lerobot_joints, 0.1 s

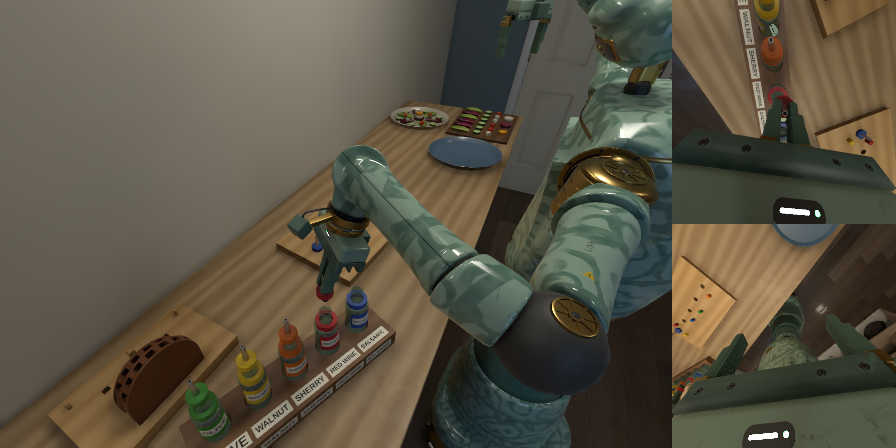R joints 164 57 -115 107 -105 148 -155, 309 -302 461, 0 0 -100, -56 -83 0, 110. L joints 105 90 -90 116 -142 118 40, 383 505 218, 18 24 -95, 83 -56 1, 9. Torso joints 384. Base. Camera 131 814 653, 47 -64 -61, -82 -58 -2
{"right_j1.pos": 164.0, "right_j2.pos": 57.2, "right_j3.pos": -114.9, "right_j4.pos": 107.0, "right_j5.pos": -105.5, "right_j6.pos": 148.0, "right_j7.pos": -155.2, "right_grip.pos": 100, "left_j1.pos": 104.6, "left_j2.pos": 90.3, "left_j3.pos": -89.6, "left_j4.pos": 116.1, "left_j5.pos": -142.3, "left_j6.pos": 117.6, "left_j7.pos": 40.1, "left_grip.pos": 8, "t1.pos": 384.5, "forward.pos": 0.0, "left.pos": 0.0, "turn_left.pos": 0.0}

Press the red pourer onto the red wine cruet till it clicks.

{"right_j1.pos": 164.0, "right_j2.pos": 57.2, "right_j3.pos": -115.0, "right_j4.pos": 107.0, "right_j5.pos": -105.5, "right_j6.pos": 148.0, "right_j7.pos": -155.2, "right_grip.pos": 100, "left_j1.pos": 103.3, "left_j2.pos": 91.1, "left_j3.pos": -90.4, "left_j4.pos": 115.9, "left_j5.pos": -142.2, "left_j6.pos": 115.2, "left_j7.pos": 41.0, "left_grip.pos": 0, "t1.pos": 384.5, "forward.pos": -0.1, "left.pos": 0.1, "turn_left.pos": 0.0}
